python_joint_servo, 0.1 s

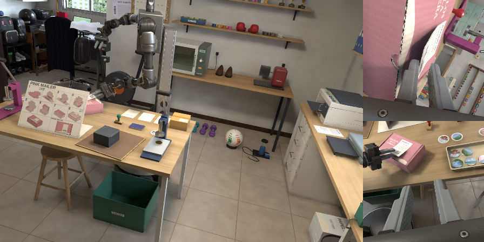R joints 69 72 -87 122 -30 8 64, 462 -242 382, 28 76 -59, 95 -32 3, 29. L joints -9 4 -48 88 59 -17 -75, 438 159 98, 88 21 -43, 39 21 90, 14. Torso joints 927. Base. Camera 151 2259 914, -18 -89 -42, -98 14 13
right.servo_j([1.212, 1.254, -1.510, 2.129, -0.523, 0.144, 1.114])
right.gripper.move(0.029)
left.servo_j([-0.149, 0.078, -0.836, 1.534, 1.027, -0.296, -1.305])
left.gripper.move(0.014)
torso.move(0.927)
base.move(0.000, 0.000, 0.000)

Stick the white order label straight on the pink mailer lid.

right.servo_j([1.212, 1.255, -1.510, 2.130, -0.523, 0.144, 1.113])
left.servo_j([-0.179, 0.067, -0.854, 1.568, 1.058, -0.282, -1.340])
